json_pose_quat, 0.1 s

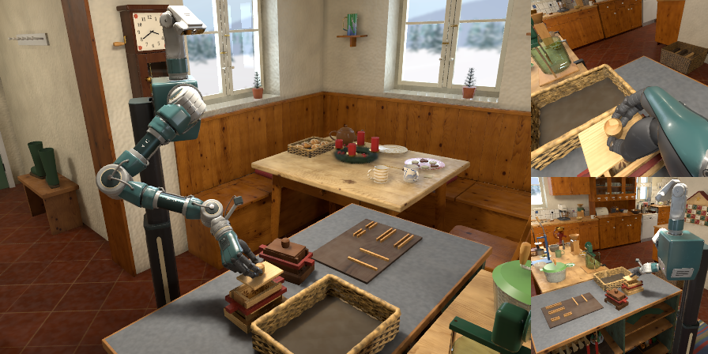R 189 -542 957, 66 -23 -72, -33 -94 -1, 23, tips 15 27 124, 23 65 125, 6 63 125, -10 43 56, -22 41 51. Base. Camera -23 -1565 1632, 22 91 -35, 97 -25 -4
{"arm": {"position": [0.189, -0.542, 0.957], "rotation": [0.060, 0.913, -0.155, 0.372], "gripper": 0.023, "thumb": [0.015, 0.027, 0.124], "index": [0.023, 0.065, 0.125], "middle": [0.006, 0.063, 0.125], "ring": [-0.010, 0.043, 0.056], "little": [-0.022, 0.041, 0.051]}, "base": [0.000, 0.000, 0.000]}

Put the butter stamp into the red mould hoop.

{"arm": {"position": [0.175, -0.538, 0.945], "rotation": [0.065, 0.913, -0.161, 0.370], "gripper": 0.008, "thumb": [0.017, 0.043, 0.120], "index": [0.022, 0.056, 0.123], "middle": [0.006, 0.056, 0.123], "little": [-0.021, 0.041, 0.051]}}
